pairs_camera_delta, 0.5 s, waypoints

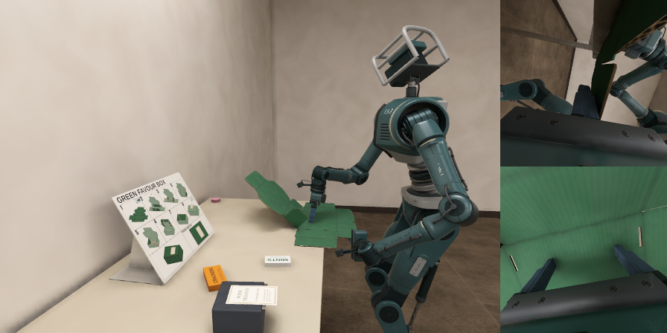R 290 233 1439, -16 97 21, 25 -16 96, 110. L 412 294 1245, 4 -1 100, 1 -100 -1, 0. Base. Camera 1266, -4 -99 -16

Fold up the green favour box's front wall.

R: position x=+0 y=+15 z=+3 rotation rx=-0.1 ry=-0.1 rz=+0.1 | L: position x=-17 y=-69 z=+11 rotation rx=-15.0 ry=-5.8 rz=+4.3 | base forward=+0 left=+0 turn_left=+0.0
